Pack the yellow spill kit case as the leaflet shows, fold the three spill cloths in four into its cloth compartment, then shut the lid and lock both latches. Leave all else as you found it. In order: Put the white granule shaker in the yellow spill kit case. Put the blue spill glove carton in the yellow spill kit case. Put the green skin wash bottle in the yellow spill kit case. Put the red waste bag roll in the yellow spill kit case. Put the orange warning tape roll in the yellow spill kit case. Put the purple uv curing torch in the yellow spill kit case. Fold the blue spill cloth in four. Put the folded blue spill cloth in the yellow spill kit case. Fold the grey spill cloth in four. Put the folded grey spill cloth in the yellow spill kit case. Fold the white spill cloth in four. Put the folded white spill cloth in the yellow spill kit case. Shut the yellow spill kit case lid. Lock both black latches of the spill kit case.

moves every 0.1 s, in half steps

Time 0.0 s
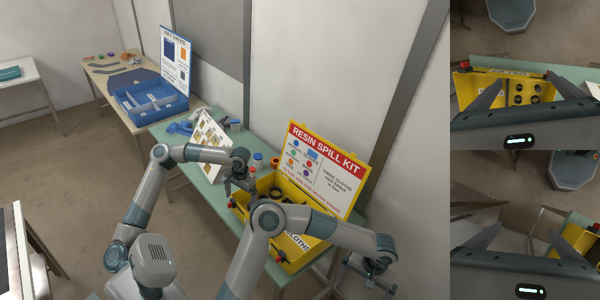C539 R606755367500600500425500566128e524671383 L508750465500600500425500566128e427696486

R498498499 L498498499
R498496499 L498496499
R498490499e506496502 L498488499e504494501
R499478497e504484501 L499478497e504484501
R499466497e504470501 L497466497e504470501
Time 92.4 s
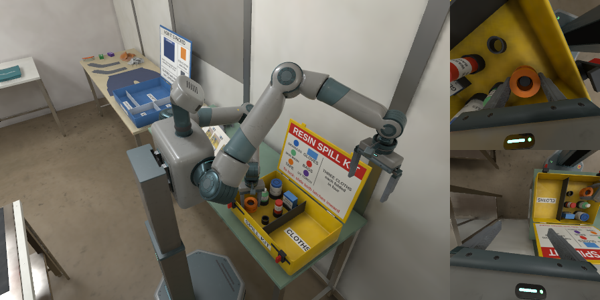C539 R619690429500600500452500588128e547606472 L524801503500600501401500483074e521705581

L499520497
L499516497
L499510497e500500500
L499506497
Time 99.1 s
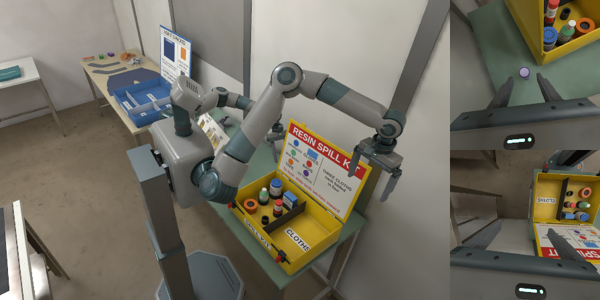C539 R619690429500600500452500588128e547606472 L573779567514587452404500472064e484700621

L507550468
L507550468
L506548470
L507540473
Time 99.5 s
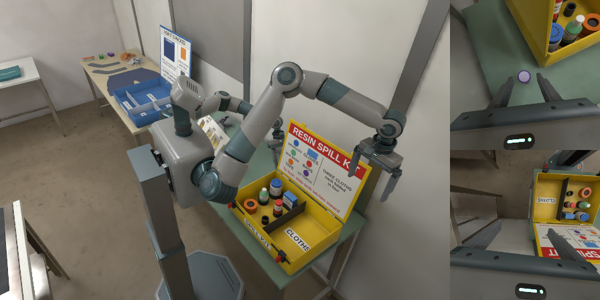C539 R619690429500600500452500588128e547606472 L575788562514587452404500472064e487705618

L505530480
L502520488
hold
L499502496
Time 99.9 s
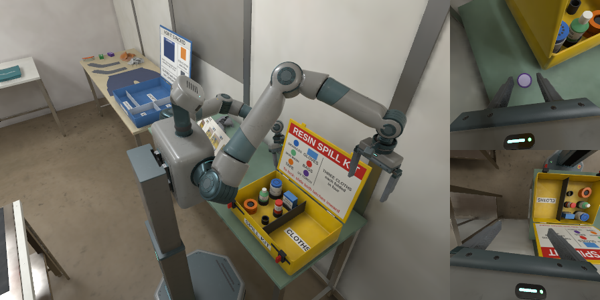C539 R619690429500600500452500588128e547606472 L576792559514587452404500472064e488708616

hold
hold
L498498499500500500496
hold
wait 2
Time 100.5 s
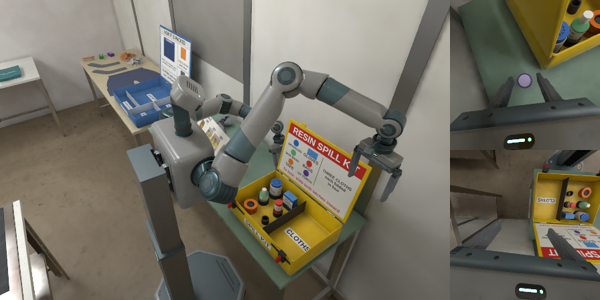C539 R619690429500600500452500588128e547606472 L576792559514587452404500472063e488708616

hold
L497498497500500500496
hold
L498498499500500500496
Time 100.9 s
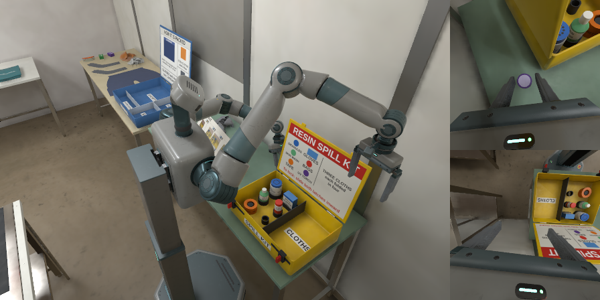C539 R619690429500600500452500588128e547606472 L576792559514587452404500472052e488708616

L498498499
L498498499500500500496
hold
L498498499500500500496
